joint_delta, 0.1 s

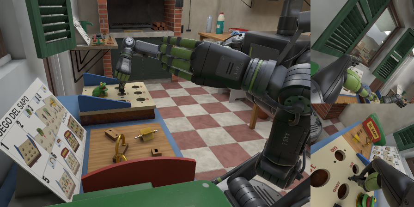R joints 66 43 -36 50 91 -90 -97, 604 -366 134, 33 1 -94, 1 100 1, 0, tips 16 36 124, 16 58 125, 7 45 63, -10 42 56, -22 42 51. L joints 43 21 28 108 80 -82 48, 492 265 430, 19 -98 -5, -94 -17 -29, 96, tips 15 12 123, 21 -106 124, 4 -106 125, -13 -107 122, -28 -104 102. Torso joints 306. Base. Camera 660 710 518, -19 -89 -41, -98 21 1

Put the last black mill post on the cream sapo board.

R488495503492502508485499t501512496i502489496m500500500r500500500l500500500
